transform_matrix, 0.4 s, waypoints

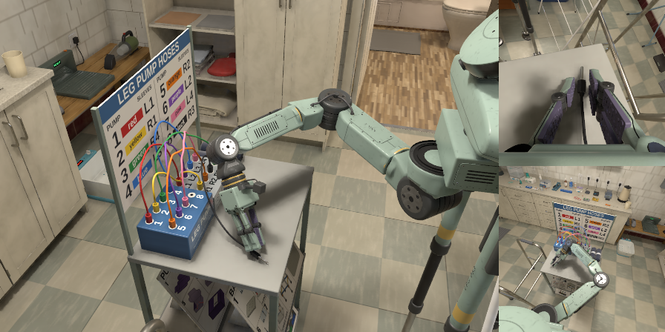R 624 114 43, -45 50 -74, 44 85 31, 22. Camera 479 859 858, 17 -78 -60, -98 -20 -1
matrix: -0.780 0.436 -0.448 0.624 0.185 0.845 0.501 0.114 0.597 0.308 -0.741 0.043; gripper: 0.022

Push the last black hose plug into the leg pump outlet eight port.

matrix: -0.781 0.436 -0.448 0.629 0.185 0.845 0.501 0.118 0.597 0.308 -0.741 0.024
